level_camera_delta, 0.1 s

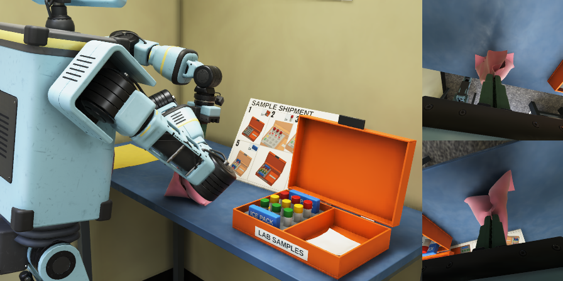R -80 505 1472, 29 93 24, -65 1 76, 2. L -30 454 1521, -12 99 -10, 66 1 -75, 2. Base. Camera 636, 1 28 96, 100 -2 0

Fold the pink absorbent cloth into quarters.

R499502499499500500501 L494486495500500500498 B500500500
